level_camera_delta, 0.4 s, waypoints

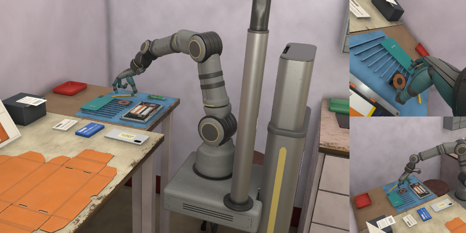R -184 529 1475, -1 100 2, -94 -1 35, 39, tips 13 5 98, 13 75 101, 5 36 63. Base. Camera 581, 1 39 92, 100 -3 0

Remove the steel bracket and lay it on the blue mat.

R541506413496499500493t500506494i500495494m500500498 B500500500
